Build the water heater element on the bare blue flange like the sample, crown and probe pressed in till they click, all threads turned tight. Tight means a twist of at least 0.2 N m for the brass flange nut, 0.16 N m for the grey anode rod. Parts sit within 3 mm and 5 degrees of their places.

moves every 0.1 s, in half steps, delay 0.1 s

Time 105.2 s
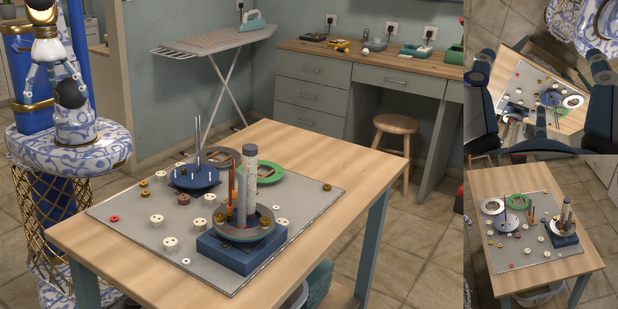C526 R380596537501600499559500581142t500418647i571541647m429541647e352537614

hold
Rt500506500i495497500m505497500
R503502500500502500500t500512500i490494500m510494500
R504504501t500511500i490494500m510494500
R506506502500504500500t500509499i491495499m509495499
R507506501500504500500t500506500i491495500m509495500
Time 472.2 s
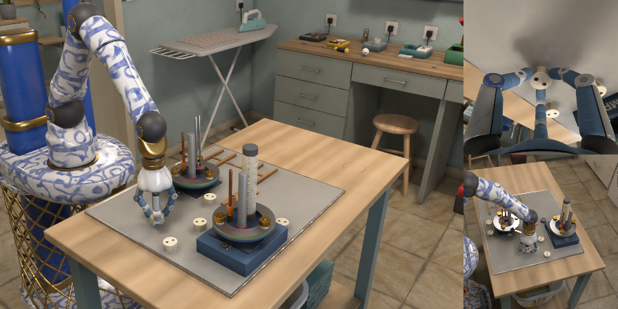C526 R451661494500600500593500464031t500476646i520512646m479512647e406548539

R522430548500544500500t500505498i493496497m507495497
R531424566500560500500
R535418574500568500500i494496497
R536416575500572500500m507496497
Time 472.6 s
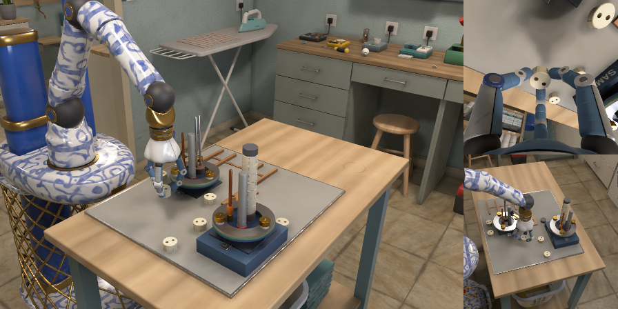C526 R457645507500600500571500430031t500476646i520511646m479512647e401543550

R536416575500572500500
R536416578500572500500
R536418578500572500500i494497498m506496497
R536418578500574500500
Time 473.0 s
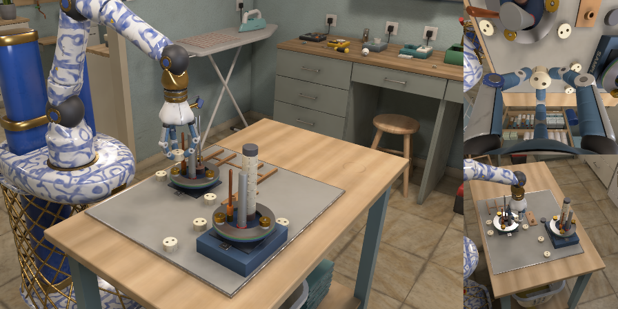C526 R465627524500600499524499403031t500476646i520511646m479512646e395540559

R537420581500574500500
R535428585500572500500
R533438588500570500500
R528454579501560498500
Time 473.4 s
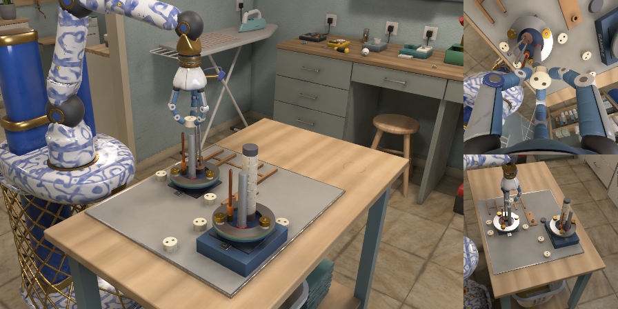C526 R472611542500600499471499404032t500476646i520511646m479512646e394539564

R520470564501544498500
R510486535502524501500
hold
hold
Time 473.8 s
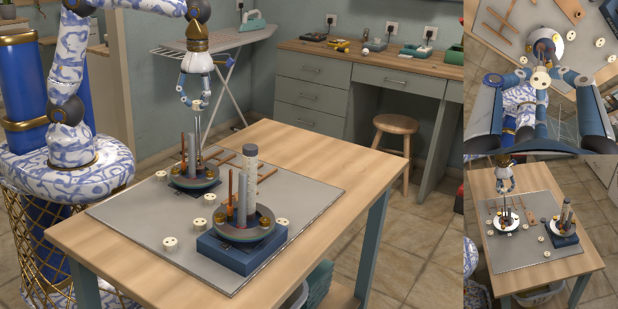C526 R475607551499600500451499413032t500476646i520511646m479512646e395539565

hold
R498516499
R500532497
R500532497
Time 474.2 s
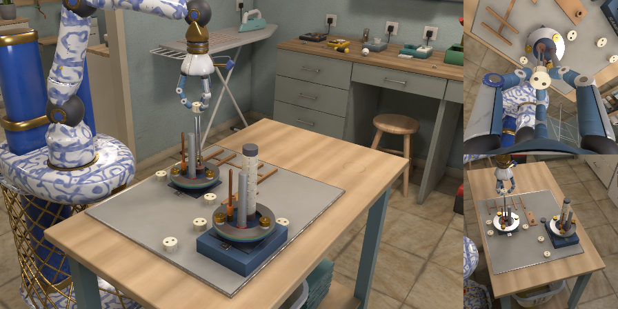C526 R475609551499600500452500412032t500476646i520511646m479512646e395539565

R498524499
R498512499
hold
hold
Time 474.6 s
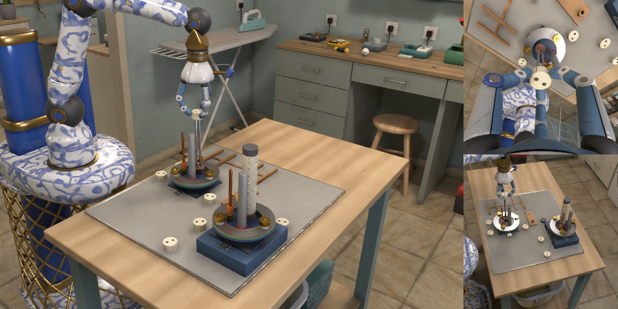C526 R475613550499600500452500412032t500476646i520512646m479512646e396539565

hold
R502518501489502504500t500504499i495497498m505495498
R503536503478502510500t500503499i496497498m504496498
R505540507467500517500
R505538507462500520500
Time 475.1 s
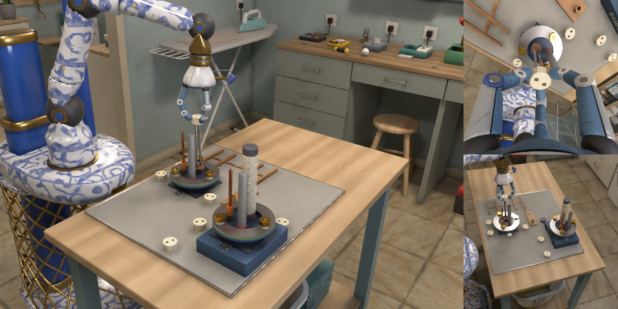C526 R475620550492599486452483414032t500476646i520512646m478512646e401541567

R505536510461500522500
R505534510461500522500t500502499i497497498m505496498
R505538510462500520500i497497499
R505542510466500518500t500501500m505496498
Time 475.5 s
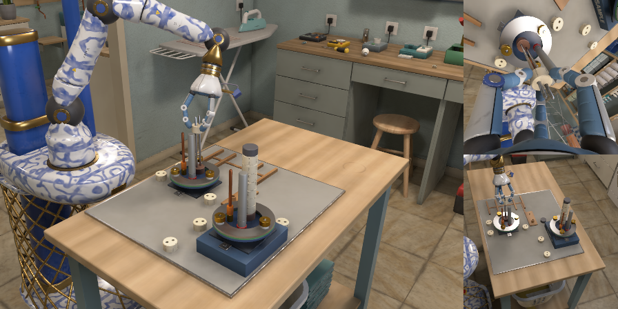C526 R475627551477588459457453423033t500477645i521513646m477513647e413546573

R502550507
R500554503497500500500i495497498m506496498
R500558500504500495500
R502562501i494498498
